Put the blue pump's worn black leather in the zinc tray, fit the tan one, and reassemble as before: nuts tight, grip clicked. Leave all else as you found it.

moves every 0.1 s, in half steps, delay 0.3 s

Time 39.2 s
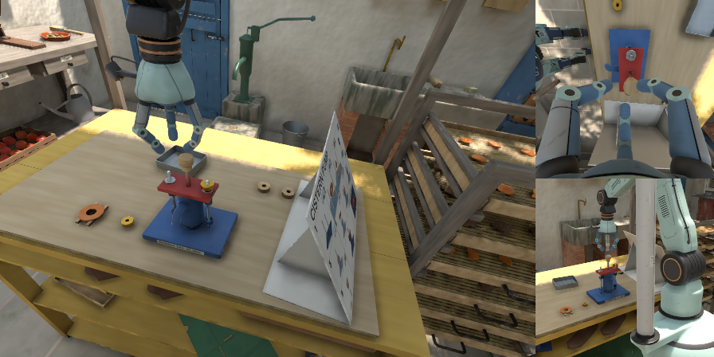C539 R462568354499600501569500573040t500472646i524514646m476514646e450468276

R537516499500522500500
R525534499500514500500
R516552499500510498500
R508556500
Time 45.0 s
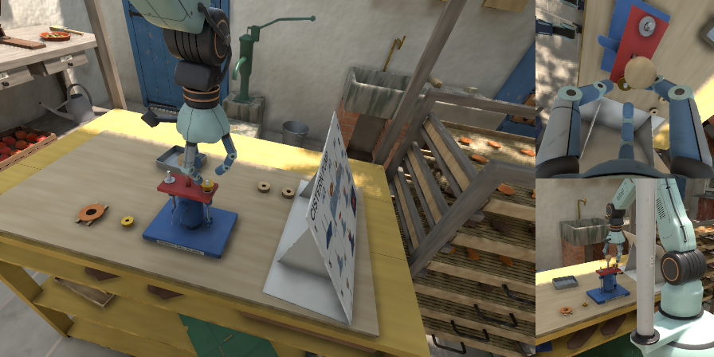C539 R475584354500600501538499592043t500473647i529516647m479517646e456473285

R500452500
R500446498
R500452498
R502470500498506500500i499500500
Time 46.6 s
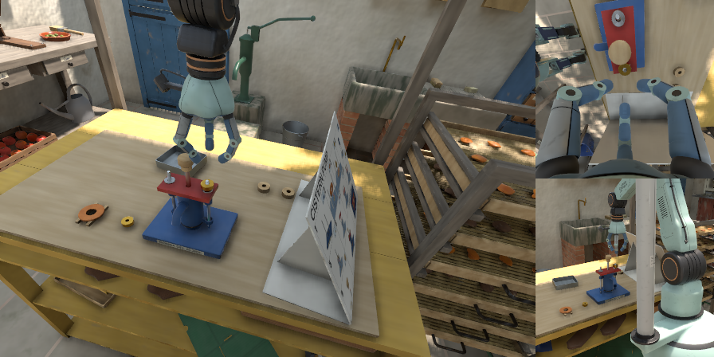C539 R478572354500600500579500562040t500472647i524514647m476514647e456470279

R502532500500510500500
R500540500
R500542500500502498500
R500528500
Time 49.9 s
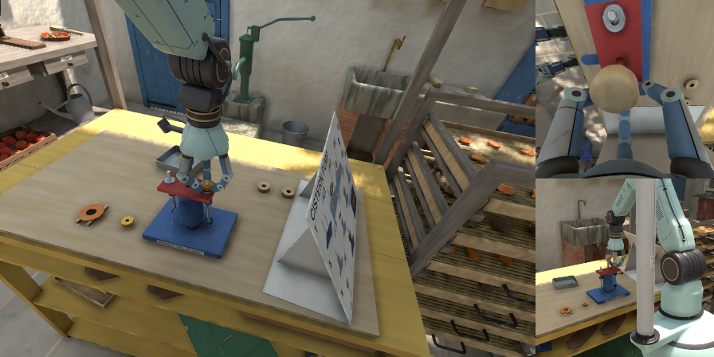C539 R476593354500600500575500566022t500482644i517510645m483509645e458476289

R500498500500480500500
R500498500500478500500
R498498500500480500500
R498498500500480500500
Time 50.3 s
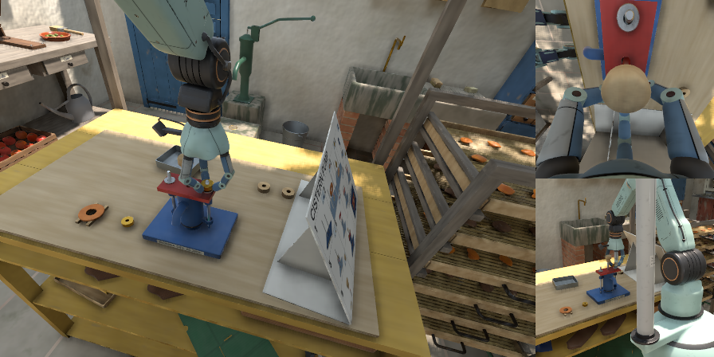C539 R476593354500600500563500577022t500482644i517510645m483509645e458476289

R500498500500478500500
R500498500500478500500
R500498500500482500500
R500498500500490500500
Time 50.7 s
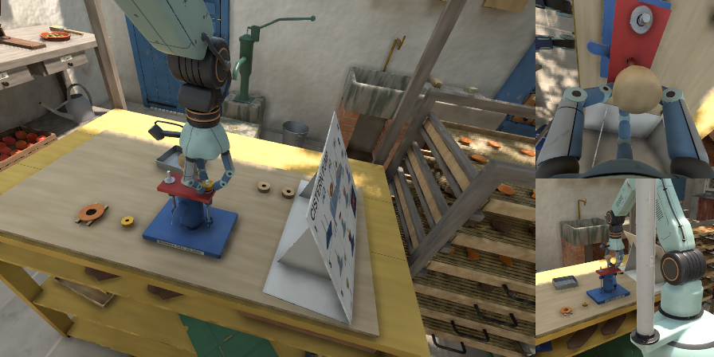C539 R476593354500600500550500587022t500482644i516510645m483509645e457476289

R498498500500496500500i474486483m529485479
hold
hold
R500498502500492502500t500511495i486492493m516491491
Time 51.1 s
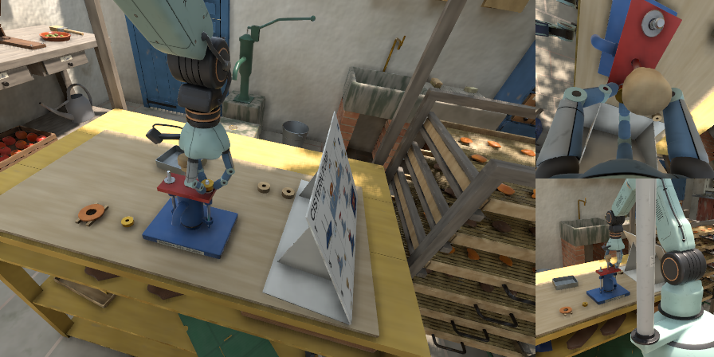C539 R476593354500600500539500592022t500481644i517510645m483509645e457476289

R500498502500484502500t500499500i499500500m500499500
R499494504500478500500t500498500i502501500m498501500
R500492508500476500500t500497500i503502500m497502500
R503494517500484500500
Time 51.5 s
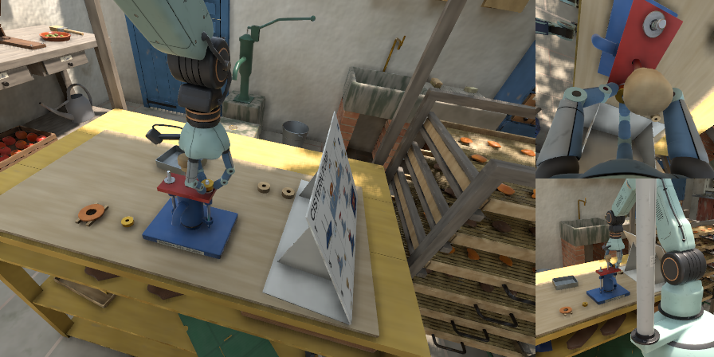C539 R476593354500600500536500593023t500481645i517510645m483510645e458476289

R508498522t500500499i502501500
R519500516t500503498
R530500512t500508497m500501500
R530500516t500511496
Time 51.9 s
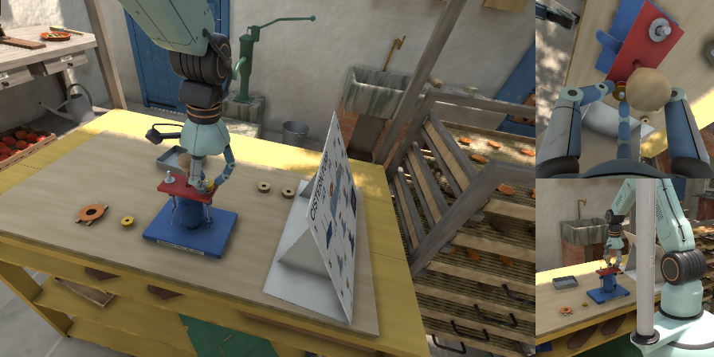C539 R476592356500600500522500598032t500474646i519512645m479511645e458476290

R523502521t500513496
R507502528t500514495
R494500531t500512496
R482500529
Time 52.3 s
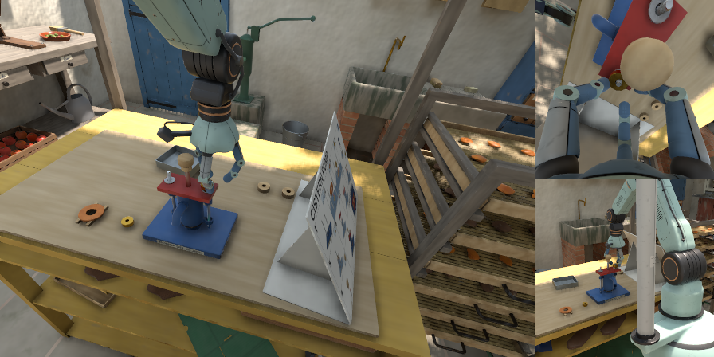C539 R480592358500600500521500598036t500469647i520512645m479512645e460478292

R474500521t500497501i502501500m499501500
R470500509t500491504i503501501m498501501
R468500498t500491504i503501501m497502501
R472500485t500494503
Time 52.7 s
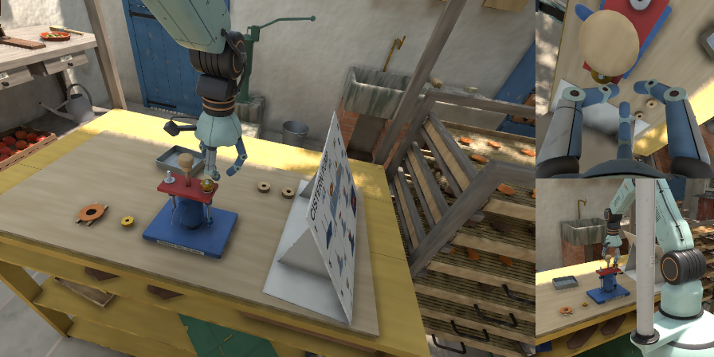C539 R480592364500600500521500598027t500484642i520512645m479512645e460481295

R480500476t500495502i502501501
R493500474t500494502
R505500472t500493502
R519500475t500492502
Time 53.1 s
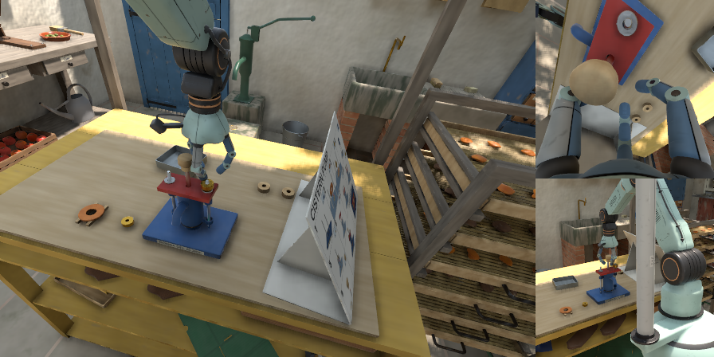C539 R473592364500600500521500598035t500477645i523513646m477513646e457480295

R530500481
R536500493
R536500503t500503499
R531500510t500505499
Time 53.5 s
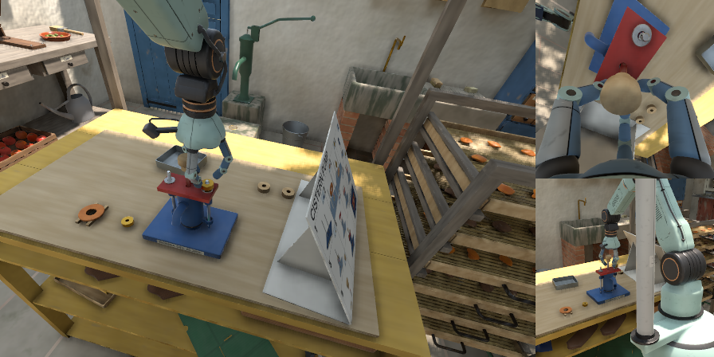C539 R473592359500600500522500598041t500470647i524514647m476514646e457477291

R523500519t500507498
R511500527t500508498
R498500532t500510498
R482500531t500511498
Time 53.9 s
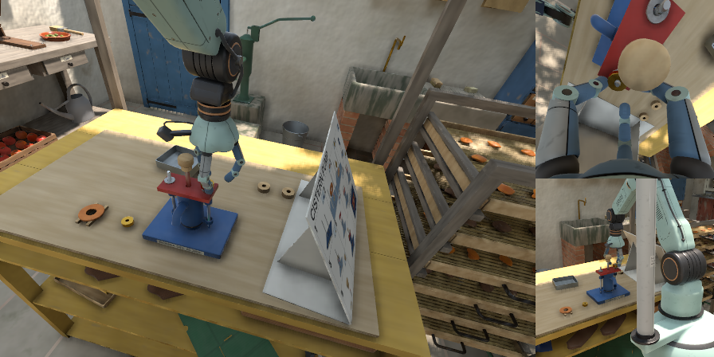C539 R480592358499600500521500598044t500465648i524514647m476514646e460478292

R468500527t500509497
R457500514t500505498
R462500499t500499500
R474500485t500496501
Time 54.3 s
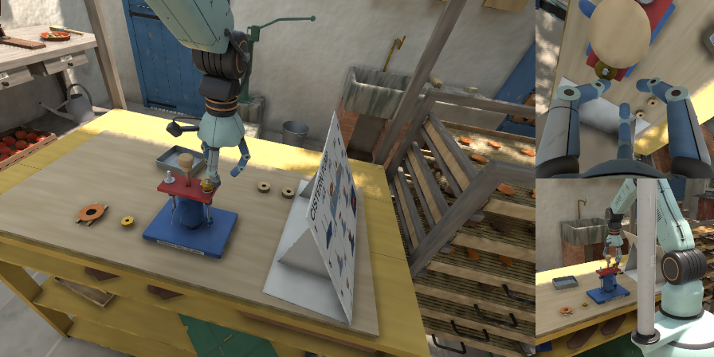C539 R482592364500600500520500598039t500473647i524514647m476514646e460480295

R482500476t500495502
R493500474
R505500472t500493502
R519500477t500493502
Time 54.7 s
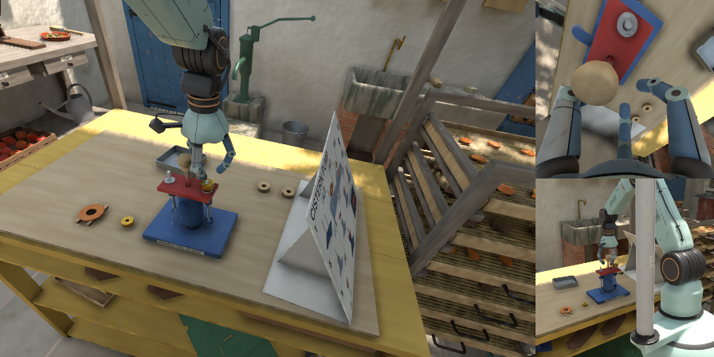C539 R473592364500600500521500598036t500477645i524514647m476514646e457480295

R530502483
R538502491t500498501
R538500501t500503500
R530500512t500505499
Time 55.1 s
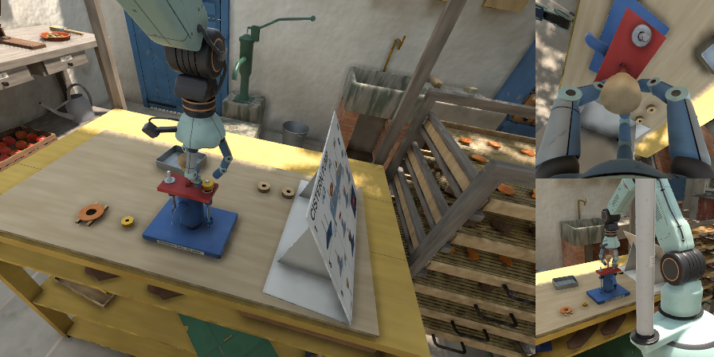C539 R473592359500600500522500598040t500471647i524514647m476514646e457477291

R521500518t500507498
R509500526t500508498
R498500532t500509498
R483500533t500510497
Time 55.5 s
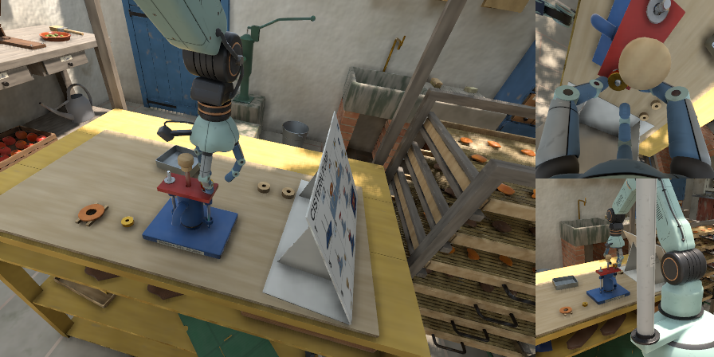C539 R480592358499600500522500598044t500466648i524514647m476514646e460478292

R468500527t500509497
R455500514
R462498499
R474500485t500497501
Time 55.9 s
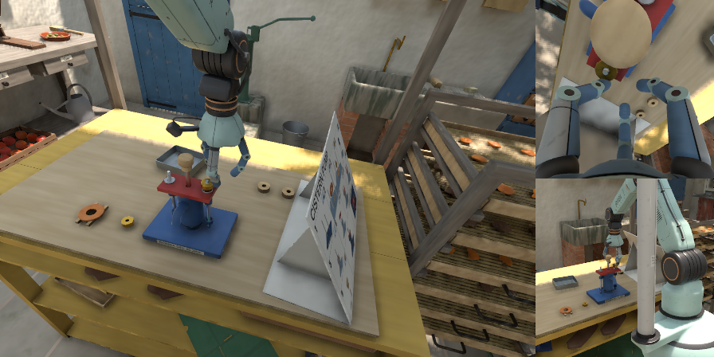C539 R482592364500600500520500598040t500472647i524514647m476514646e460480295

R484500477t500495502
R492500476
R505500474t500492503
R519502475t500492502
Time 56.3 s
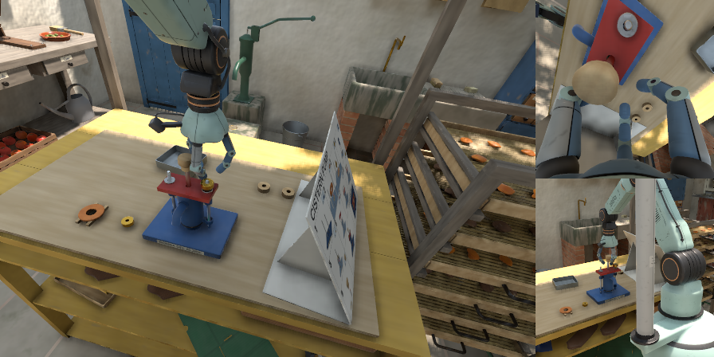C539 R473592364500600500521500598036t500478645i524514647m476514646e457479295

R528502479t500493502
R524500480
R509500483
R498500487t500502499
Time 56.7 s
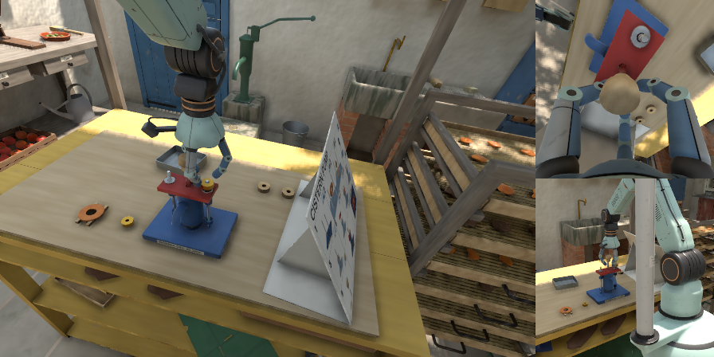C539 R473591359500600500522500598040t500471647i524514647m476514646e457477291

Rt500503499
hold
Rt500502500
hold
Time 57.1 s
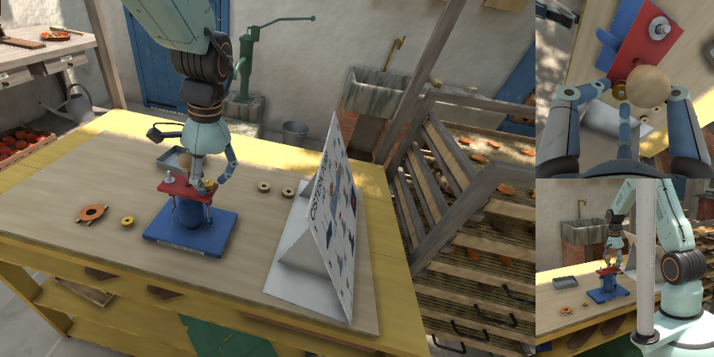C539 R476592355500600500522500598042t500469647i524514647m476514646e458476289

hold
hold
R502500511
R506500520
R517500516
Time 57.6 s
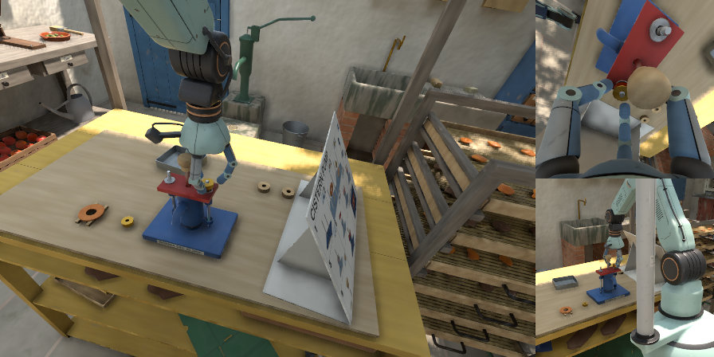C539 R476592355500600500521500598040t500472647i524514647m476514646e457476289

R529500510
R528500511t500506498
R521500518t500508498
R509500528t500509497
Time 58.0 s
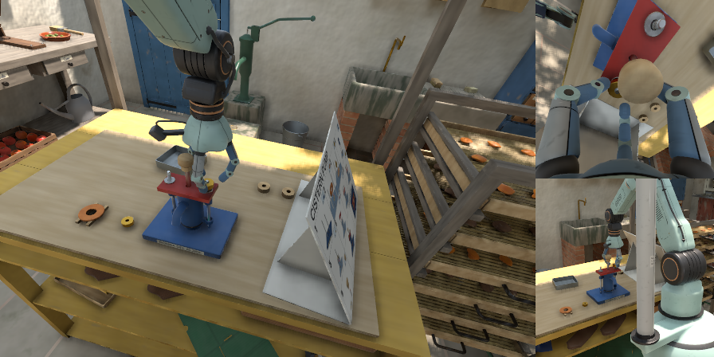C539 R477591358500600500521500598043t500467648i524514647m476514646e458477291

R496500532t500509497
R482500531t500509497
R467500524502502500500t500507498
R459498513
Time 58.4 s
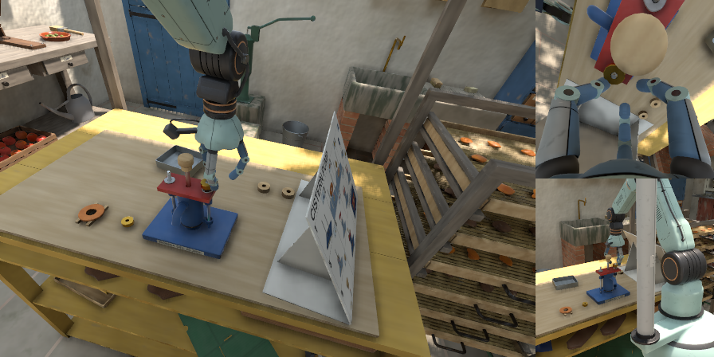C539 R482591361500600500521500598042t500468647i524514647m476514646e461479293

R464498497t500498501
R474500485t500496502
R482500478t500495502
R493500474t500494502
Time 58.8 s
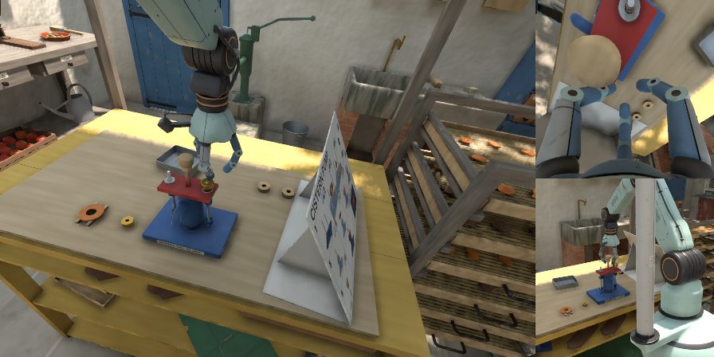C539 R476591366500600500521500598036t500477645i524514647m476514646e458480295

R505500472t500493502
R519502475t500493502
R530502481t500493502
R536500493
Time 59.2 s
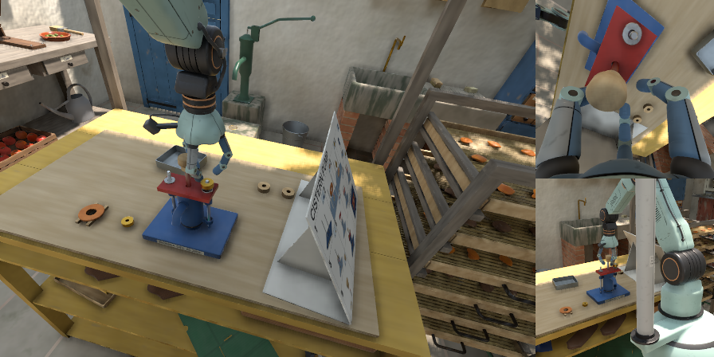C539 R472591362500600501521499598037t500477645i524514647m476514646e456478292

R536500501t500502499
R531500510t500505499
R523500519t500506499
R509500526t500507498
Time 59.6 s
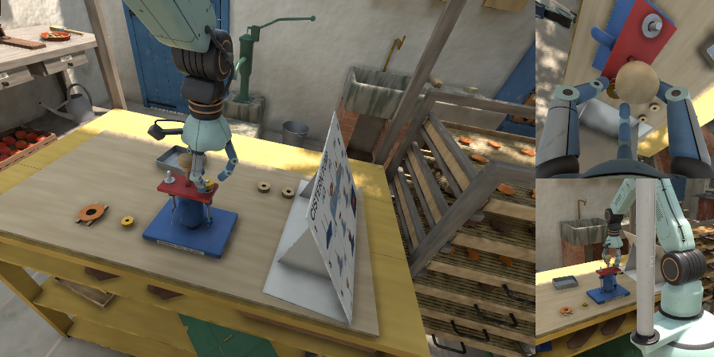C539 R477591358499600500522500598044t500465648i524514647m476514646e458477290

R498500532t500509498
R482500531t500509498
R469500525t500509498
R455500514t500507498
